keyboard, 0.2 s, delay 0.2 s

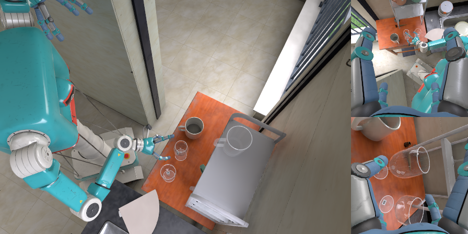R -54 1199 316, 88 48 3, 18 -27 -94, 91, tips 0 -52 123, 96 0 108, 0 52 123, -93 0 112. L -294 557 492, 48 81 -34, 1 -39 -92, 126, tips 0 73 123, 73 0 123, 0 -73 123, -73 0 123. Camera 2153, -1 93 37, 100 1 0

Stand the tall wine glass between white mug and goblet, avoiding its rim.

R> a7 r9
